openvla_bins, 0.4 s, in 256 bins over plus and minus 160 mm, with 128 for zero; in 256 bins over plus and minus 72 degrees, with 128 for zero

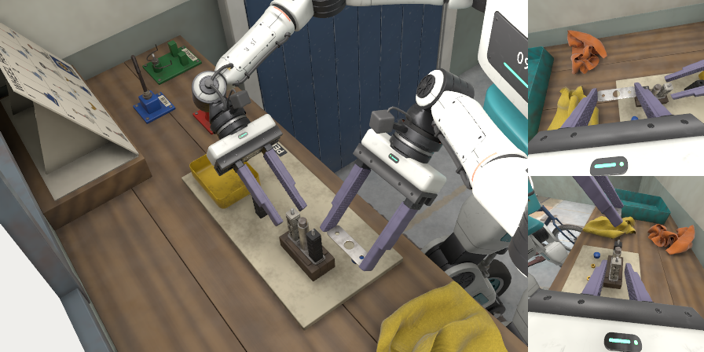R 42 61 993, 55 83 -14, -82 49 -29, 40. L 129 102 869, -47 82 32, -56 -56 61, 82. Camera 876, -14 -67 -73

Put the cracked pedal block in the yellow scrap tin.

130 132 128 128 128 128 80 128 128 128 128 128 128 144
